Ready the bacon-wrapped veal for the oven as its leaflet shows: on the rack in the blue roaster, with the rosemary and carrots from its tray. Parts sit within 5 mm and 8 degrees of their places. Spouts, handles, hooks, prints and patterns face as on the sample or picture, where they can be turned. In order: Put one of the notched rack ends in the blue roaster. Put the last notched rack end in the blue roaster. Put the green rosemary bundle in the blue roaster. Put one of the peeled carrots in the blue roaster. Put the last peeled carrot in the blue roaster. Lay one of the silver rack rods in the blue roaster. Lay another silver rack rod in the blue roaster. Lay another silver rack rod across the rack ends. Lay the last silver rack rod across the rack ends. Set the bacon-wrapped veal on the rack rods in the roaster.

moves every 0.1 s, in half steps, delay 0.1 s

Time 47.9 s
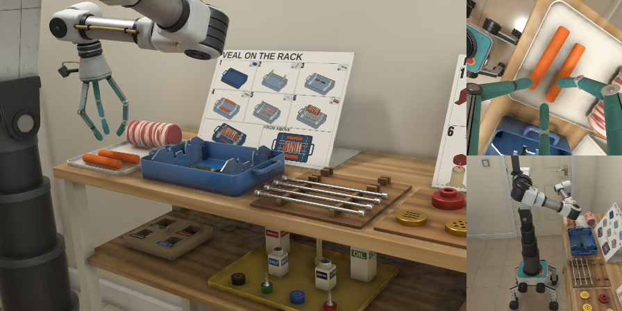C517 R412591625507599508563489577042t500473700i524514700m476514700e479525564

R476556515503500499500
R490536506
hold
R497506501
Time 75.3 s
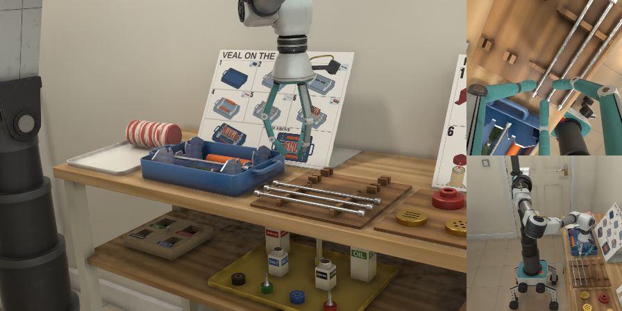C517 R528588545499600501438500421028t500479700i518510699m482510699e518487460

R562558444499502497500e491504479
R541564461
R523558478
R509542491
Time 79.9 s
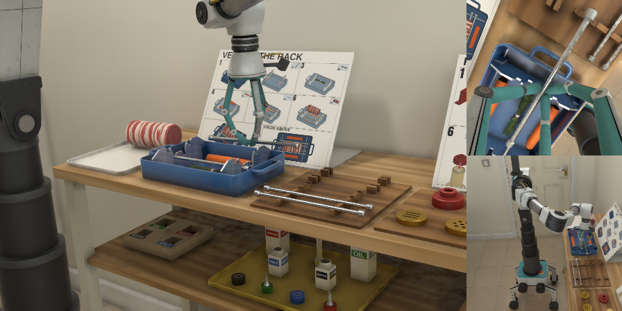C517 R502588575500600500439500421007t500489698i507506697m493506698e525489491

R408504596
R421510580
R440516556
R461520536
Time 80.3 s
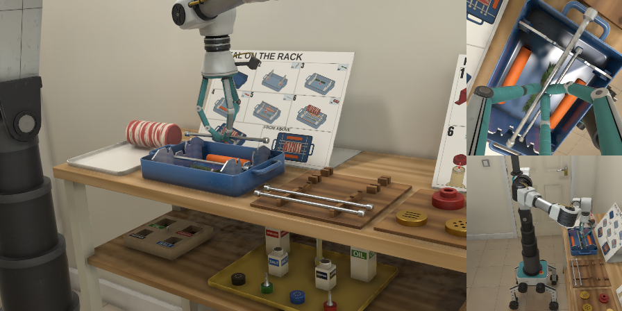C517 R486590593500600500439500421007t500489698i507506697m493506698e522493514

R479516518
Rt500506499i498496499m502496499
hold
hold
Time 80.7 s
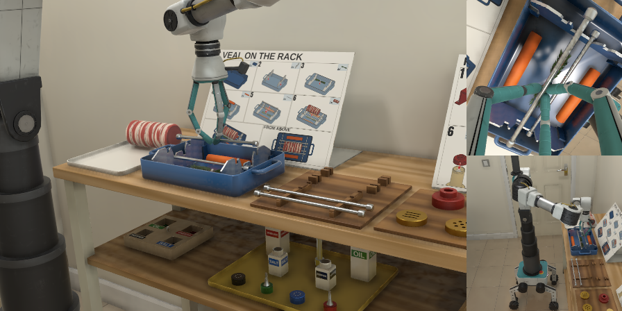C517 R483592596500600500439500421006t500489699i507506697m493506698e522495517

hold
R498508499502500501500
R498520499503500504500
R498534499
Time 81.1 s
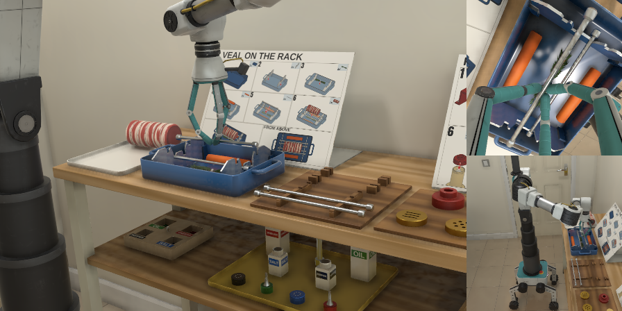C517 R483593596500600500439500421006t500489699i507506697m493506698e522495517

R497538501
R497540501
R497538501
R497532501
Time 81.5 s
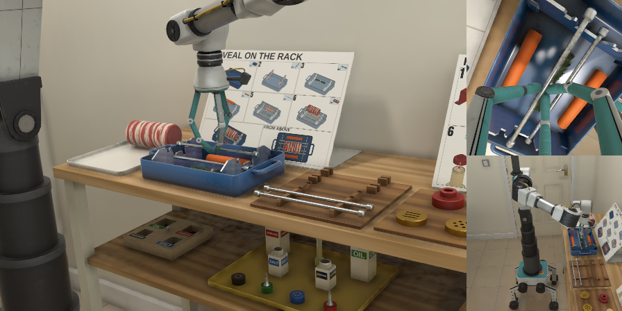C517 R482599596498600501439500421006t500489699i507506697m493506698e521498516

R497524501
hold
hold
hold
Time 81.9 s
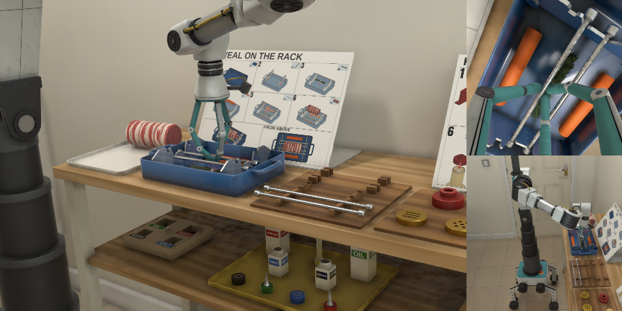C517 R482603596498600501439500421006t500489699i507506697m493506698e521501517

R498498499
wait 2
Rt500503499i499498500m501498500
Rt500499500i500500501m500500501
Ri501500500m499500500
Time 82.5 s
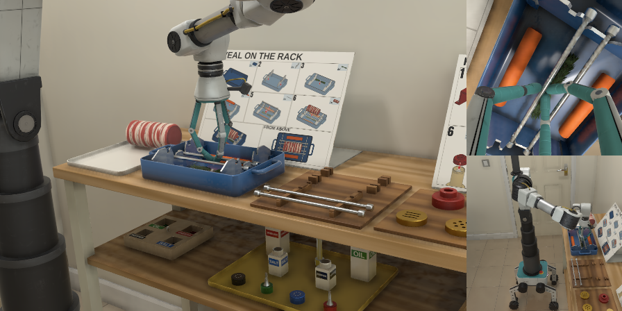C517 R483604596498600501439500421007t500489699i507506698m493506698e521501517

Rt500498500i502501499m498501499
Rt500498500i503501499
Rt500498500i503501500m497501500
Rt500494500i506503501m493503501
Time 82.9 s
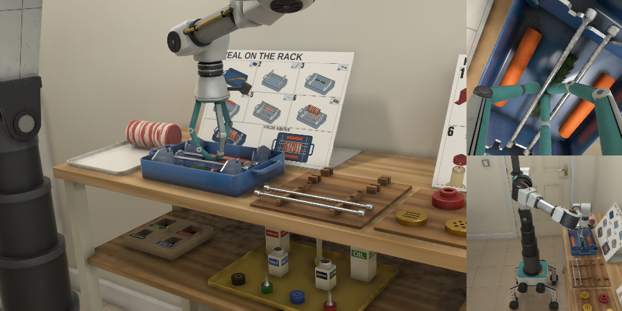C517 R483604596498600501439500421011t500486699i509507697m492507698e521501517

Ri506503501m493503501
Rt500496500i505502501m494502501
Ri503501501
R497490501
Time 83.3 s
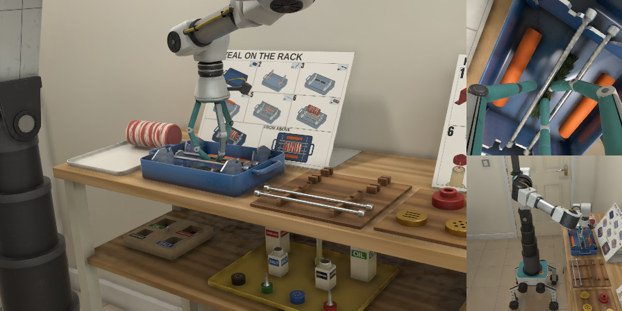C517 R483604596498600501439500421025t500480699i515510698m484510699e521501517

R498472499
R500446496
R507418488e513452475
R521412468e518446450
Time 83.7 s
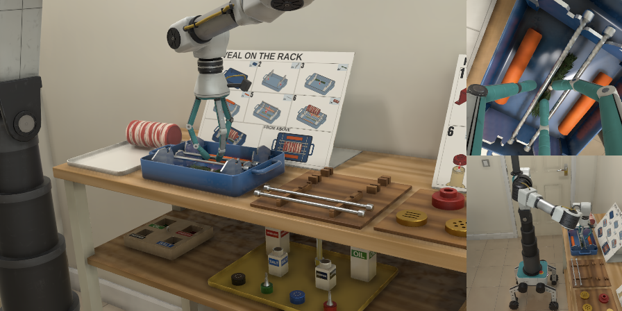C517 R483601596498600501439500421027t500480699i517510699m483510699e521500516

R544422440e520444420
R563446411e518460385
R576468393498500499500e513474371
R582484385e505482360
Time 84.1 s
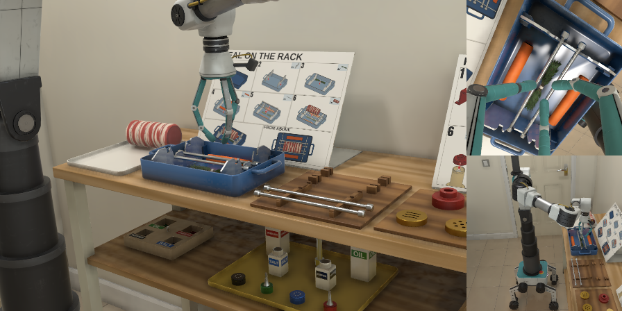C517 R490588587498600502439500421027t500480699i517510699m483510699e524490500

R583492383e497484362
R583496383
R583496383
R583498383
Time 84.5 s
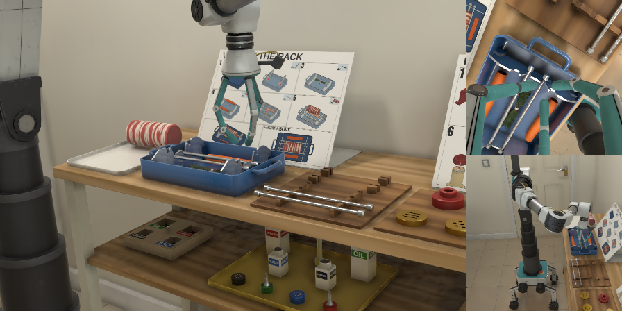C517 R502587570499600501439500421027t500480699i517510699m483510699e524489484

R583498383498500499500
R582500385
R582502385497500496500
R579510390
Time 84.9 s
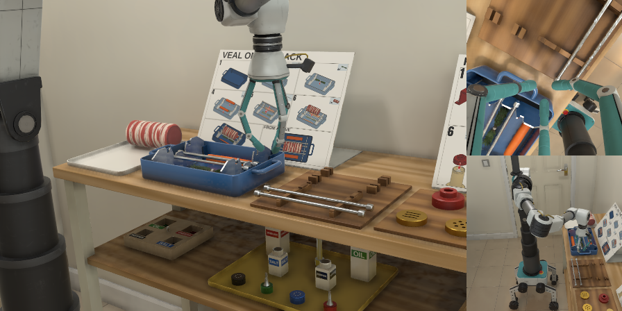C517 R516587552499600501439500421027t500480699i517510699m483510699e520487464

R574522397
R564540410
R552558428
R535566451
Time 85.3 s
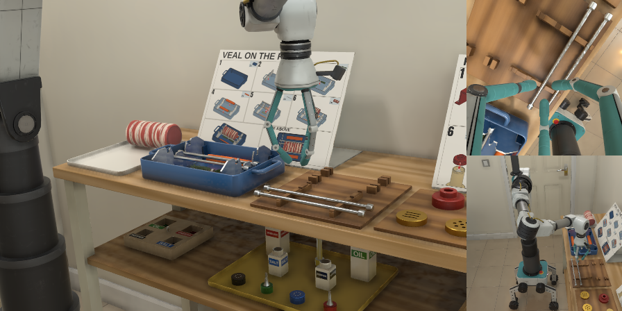C517 R529591534500600500439500421027t500480699i517510699m483510699e513487448

R520560472
R508544486
hold
hold
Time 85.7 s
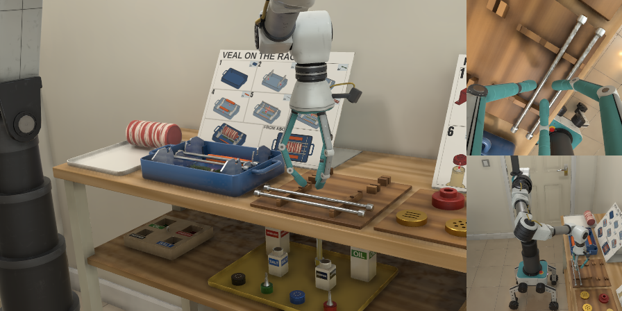C517 R533600529500600500439500421027t500480699i517510699m483510699e513489448

hold
hold
R497512501e505494507
R497526501e507500513
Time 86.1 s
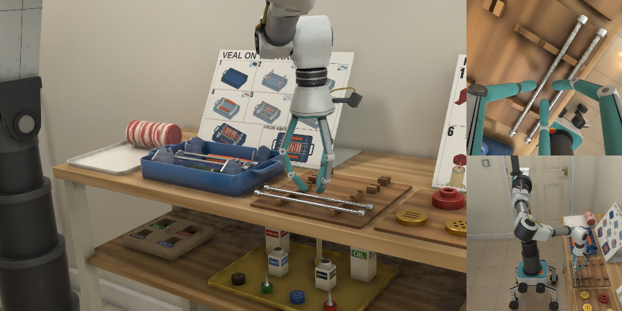C517 R533601529500600500439500421027t500480699i517510699m483510699e513489448

R499534502
R499534502
R497522501
R496512500
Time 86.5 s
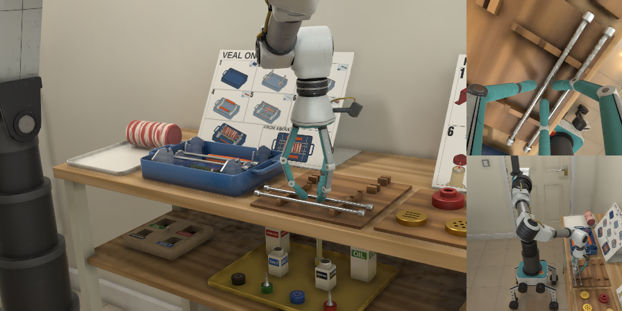C517 R533606529500600500439500421027t500480699i517510699m483510699e514489450

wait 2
R498498499
hold
Rt500504500i497498500m503498500
hold
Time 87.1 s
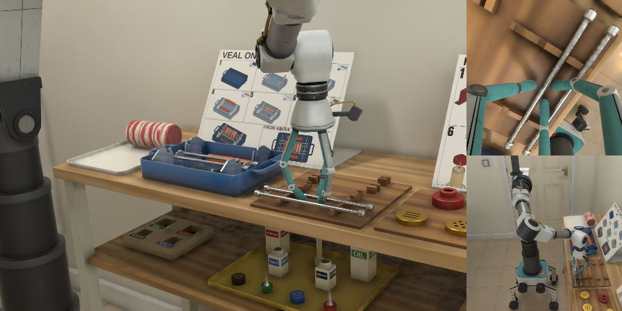C517 R533608529500600500439500421026t500480699i517510699m483510699e514490451

Rt500504500m503498500
Rt500502499i498498499m503498499
Rt500506498i493495498m507496498
Rt500501500i500500501m500500501
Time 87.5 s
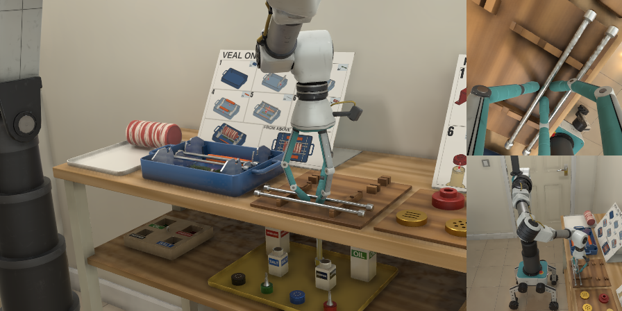C517 R533608529500600500439500421013t500486698i511506698m489506698e514490451

Rt500503499i497498499m503498499
Rt500504499i496498498m504497498
Rt500505499i494497498m506496498
hold
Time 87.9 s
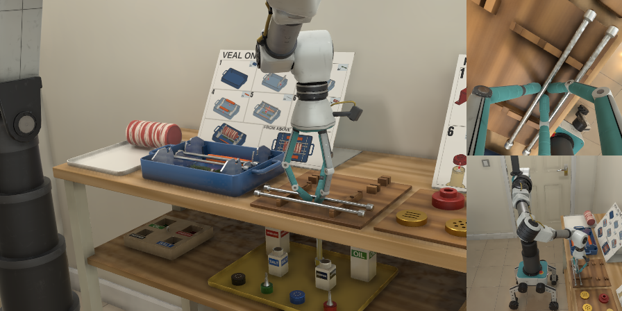C517 R533608529500600500439500421009t500488698i509506697m491505698e514490451

hold
Rt500505499m504497499
R497492501i498497500
R497486501
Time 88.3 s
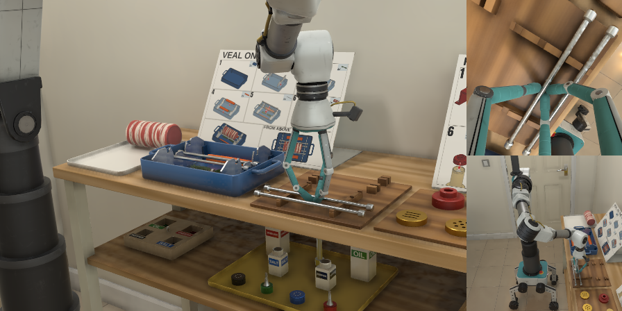C517 R533608529500600500439500421006t500488699i507506697m494505698e514490451

R497474501t500506499i497496499m503496499
R497460501
R491442504
R484420512
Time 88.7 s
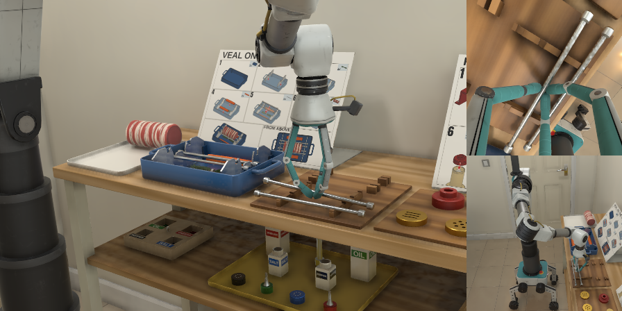C517 R533604529500600500439500421006t500489699i506505698m494505698e514489450

R463412530
R438418556
R414438576
R399460591
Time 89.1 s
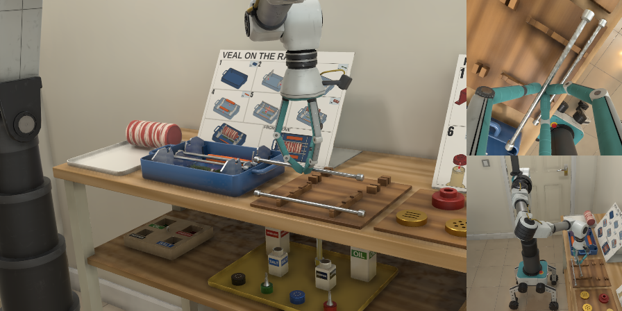C517 R528592534500600500439501421006t500489699i506505698m494505698e513487448

R392478599e537506583
R389490602e538508598
R387496601e537506608
R387498601
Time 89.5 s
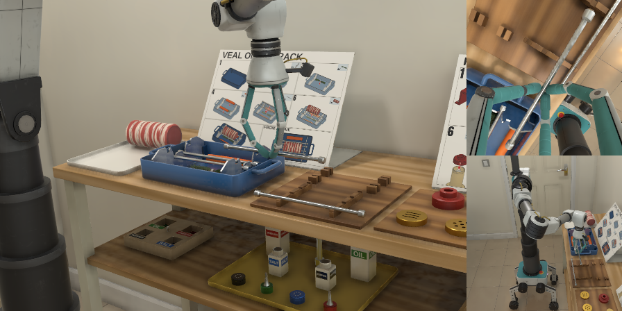C517 R511588550500600500439500421005t500489699i506505698m494505698e519488461

R387496601
R389496602
R389498602
R390498600
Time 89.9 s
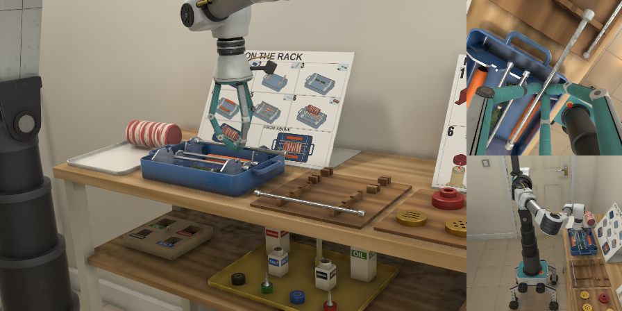C517 R494588566500600500439500421005t500489699i506505698m494505698e524490481

R395502594e499516629
R408506582
R427514565
R450520543
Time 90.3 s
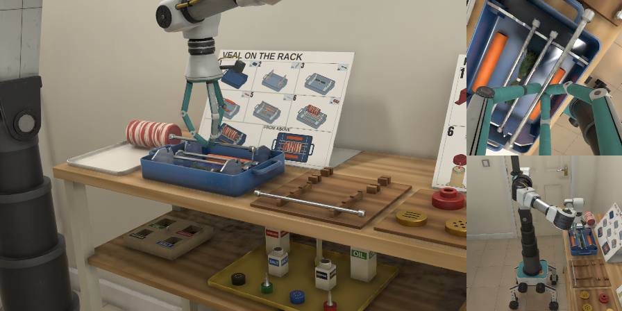C517 R479589580500600500439500421005t500489699i506505698m494505698e524493503

R469518524
R484512509502500501500
hold
hold
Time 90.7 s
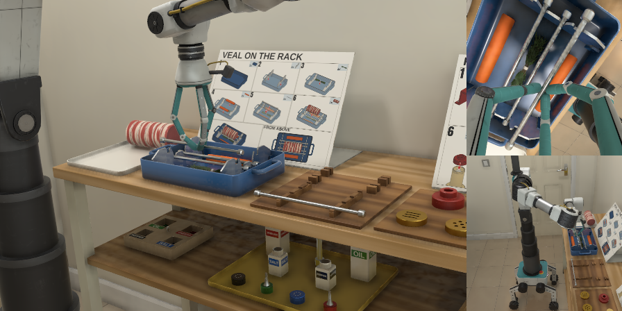C517 R474592585500600500439500421005t500489699i506505698m494505698e523496511

hold
hold
R497506501499500497500
R497516501497502496500
R497524501
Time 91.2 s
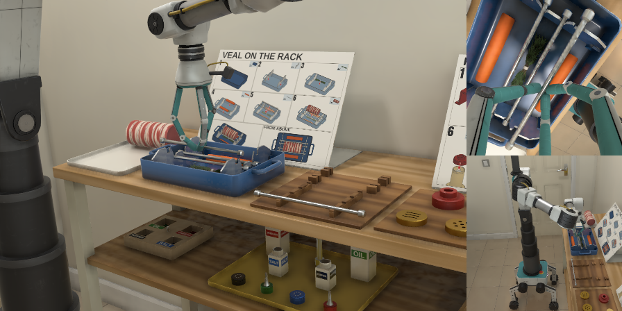C517 R474593585500600500439500421005t500489699i506505698m494505698e523496511

R497528501
R497524501
R496518500
R496510500
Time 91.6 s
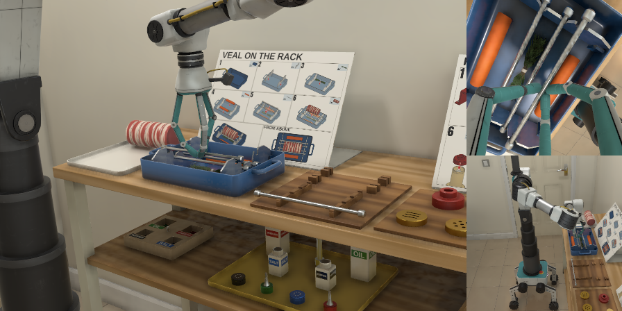C517 R474597585501600499438500422005t500489699i506505698m494505698e522499513

hold
R497500501
hold
hold
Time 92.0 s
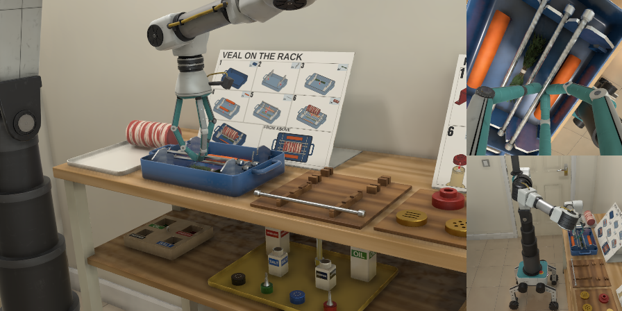C517 R474599585501600499438500422005t500489699i506505698m494505698e522500513

Rt500505498i498497499m502497499
Rt500499499i503500500m496500500
Rt500493500i509504501m490504501
Rt500492501i511505502m489505502
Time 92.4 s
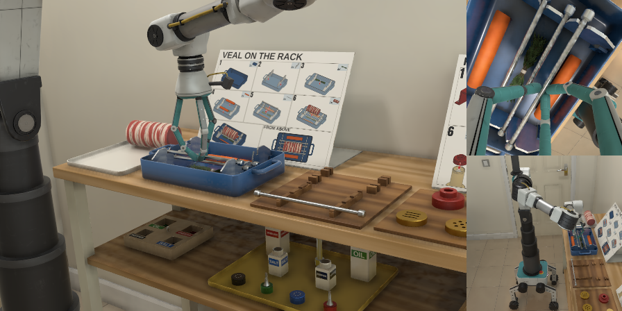C517 R474599585501600499438500421007t500488699i507506698m494505698e522500513

Rt500493500m492504501
Rt500497500
hold
hold
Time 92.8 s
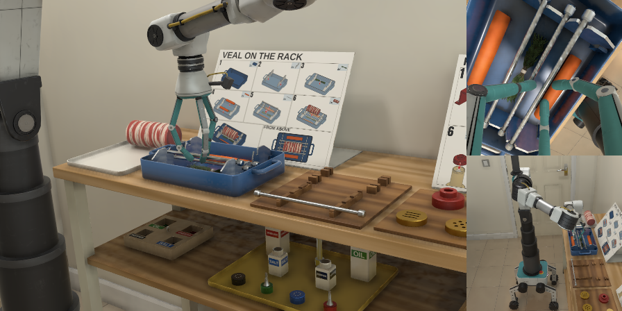C517 R474599585501600499438500421028t500479699i517510700m483510699e522500513

R498488499
R497470501
R506450489
R523434469
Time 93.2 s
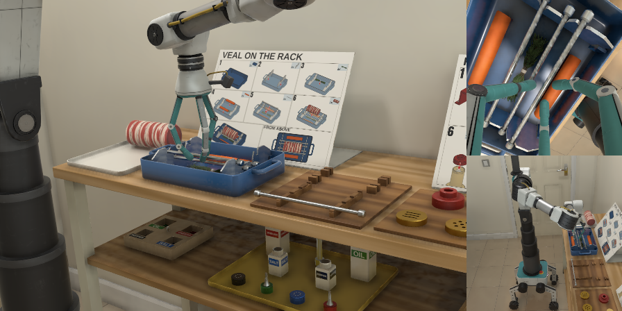C517 R474597585501600499438500421028t500479699i517510700m482510699e522499513

R547436441
R570452413
R585472396
R593486386e498472338
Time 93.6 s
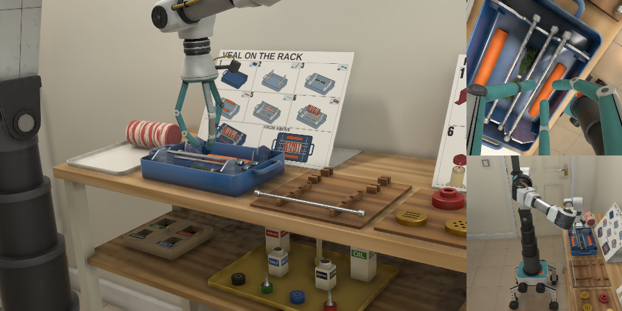C517 R480588578501600500438500421028t500479699i517510700m482510699e524493502

R596494384e487476339
R596496384500500500500e476474342
R596498384
R596496384500498500500
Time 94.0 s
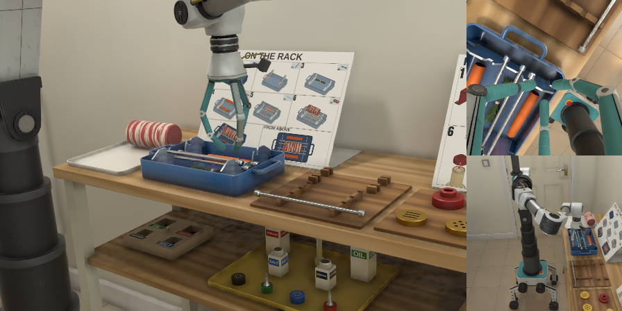C517 R495587560501600500438500421028t500479699i517510700m482510699e523489477

R596498384
R596500384
R593508386500500500500
R587520392
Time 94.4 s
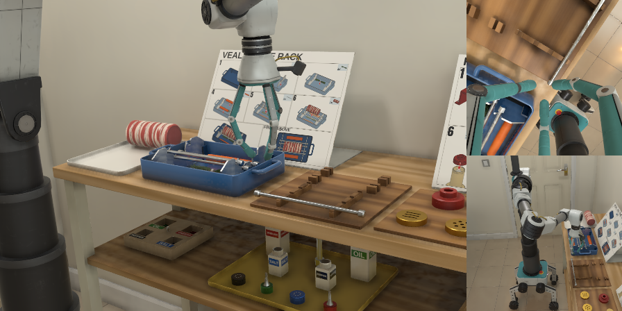C517 R511587542500600500439500421028t500479699i517510700m482510699e516487454

R577538407
R561558424
R543568446
R524564468
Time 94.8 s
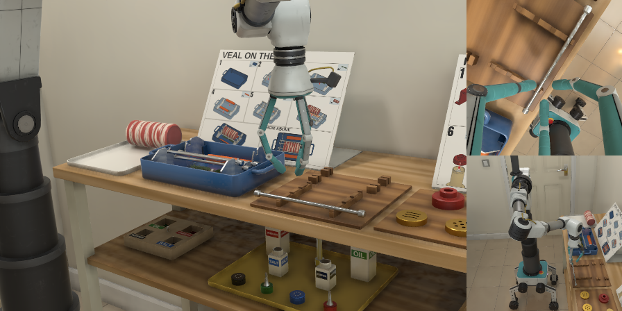C517 R524592526500600500439500421028t500479699i517510700m482510699e509486442

R510546485
R503526495
R498510499500500500500
hold
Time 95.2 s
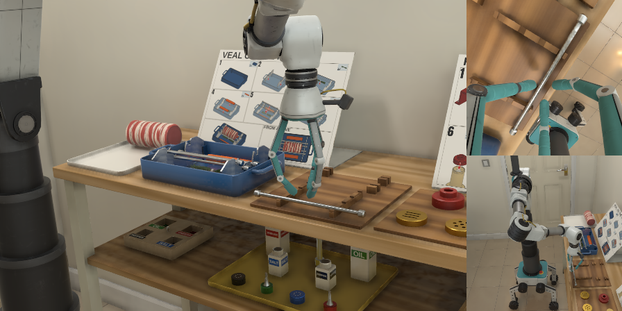C517 R528601522500600500439500421028t500479699i517510700m482510699e509488442

hold
hold
R497512501
R497526501
R497536501
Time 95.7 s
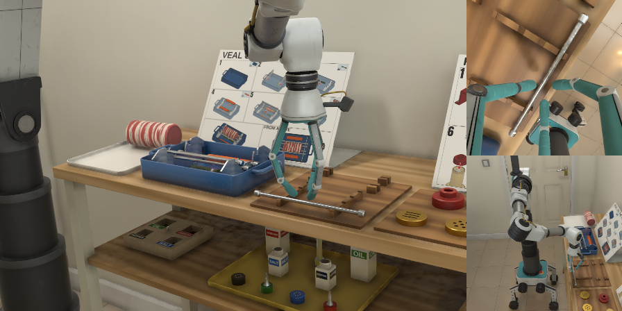C517 R528602522500600500439500421028t500479699i517510700m482510699e509488442

R497534501
R497522501
hold
hold
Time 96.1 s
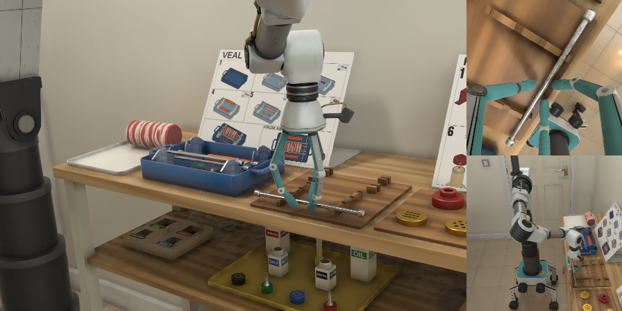C517 R528607522500600500439500421028t500479699i517510700m482510699e510489444

R497498501
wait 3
Rt500502500i497498500m502499500
Rt500505500i496497500m504497500
hold
